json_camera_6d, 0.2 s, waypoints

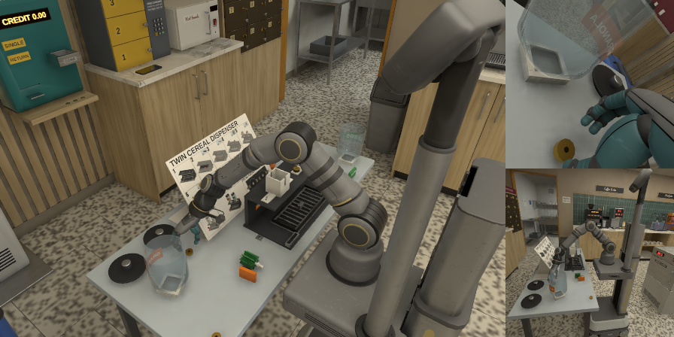R -206 240 1128, 1 82 57, -91 24 -33, 40, tips 12 13 104, 20 65 105, 5 66 105. Base. Camera 887, -1 -82 -57
{"arm": {"position": [-0.206, 0.240, 1.128], "rotation": [0.410, 0.518, -0.751, -0.912, 0.245, -0.329], "gripper": 0.040, "thumb": [0.012, 0.013, 0.104], "index": [0.020, 0.065, 0.105], "middle": [0.005, 0.066, 0.105]}, "base": [0.000, 0.000, 0.000]}

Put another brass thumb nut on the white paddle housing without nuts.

{"arm": {"position": [-0.205, 0.256, 1.141], "rotation": [0.409, 0.519, -0.751, -0.912, 0.244, -0.328], "gripper": 0.040, "thumb": [0.013, 0.013, 0.104], "index": [0.020, 0.066, 0.105], "middle": [0.005, 0.066, 0.105]}, "base": [0.000, 0.000, 0.000]}
